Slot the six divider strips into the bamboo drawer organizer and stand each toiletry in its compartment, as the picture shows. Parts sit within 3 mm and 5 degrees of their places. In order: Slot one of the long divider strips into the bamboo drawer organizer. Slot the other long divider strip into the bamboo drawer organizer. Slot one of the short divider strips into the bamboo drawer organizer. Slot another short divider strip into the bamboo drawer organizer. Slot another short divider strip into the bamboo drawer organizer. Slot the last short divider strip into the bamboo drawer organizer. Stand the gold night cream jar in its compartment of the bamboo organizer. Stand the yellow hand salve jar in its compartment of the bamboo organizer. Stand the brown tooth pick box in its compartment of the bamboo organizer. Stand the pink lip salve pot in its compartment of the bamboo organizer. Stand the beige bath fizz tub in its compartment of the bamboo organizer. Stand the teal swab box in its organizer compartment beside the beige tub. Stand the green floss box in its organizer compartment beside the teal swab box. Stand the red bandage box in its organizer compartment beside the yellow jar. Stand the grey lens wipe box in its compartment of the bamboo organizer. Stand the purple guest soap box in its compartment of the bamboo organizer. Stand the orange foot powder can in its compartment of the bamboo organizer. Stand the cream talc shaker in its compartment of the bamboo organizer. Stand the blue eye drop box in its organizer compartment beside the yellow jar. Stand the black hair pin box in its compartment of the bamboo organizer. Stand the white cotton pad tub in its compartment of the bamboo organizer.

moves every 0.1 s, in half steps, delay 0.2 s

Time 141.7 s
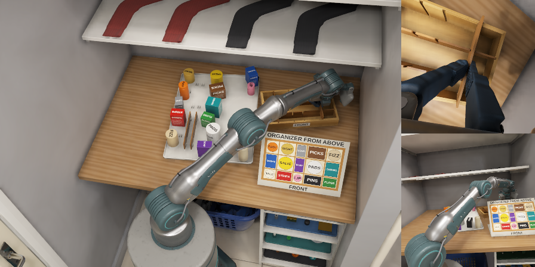C553 R595872557502592539600496503002e513809481

R496510500
R496510500
R496510498498500500500
R496512498
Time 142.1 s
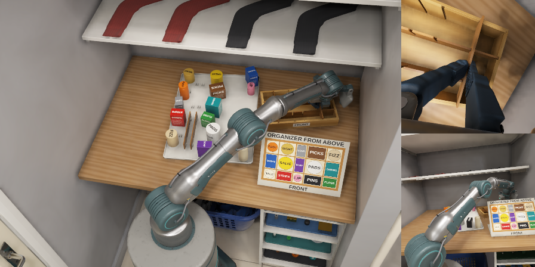C553 R595875557502592539600496503002e513809481

R496512500500500500500
R496504498
R496504498
hold
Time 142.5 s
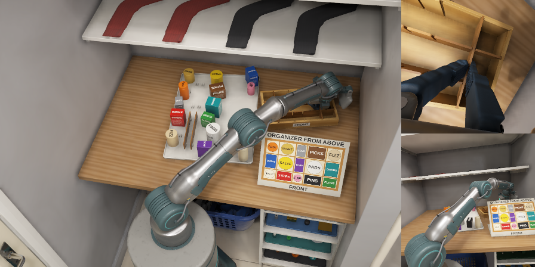C553 R595877557503593538600496503002e513810482

hold
hold
R496478498
R496454498
R498434498
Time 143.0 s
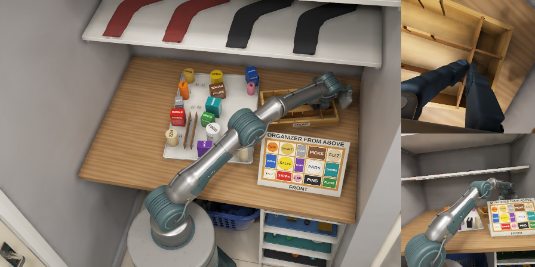C553 R595877557502593538600496503002e513810482

R498438498
R498462498
hold
hold
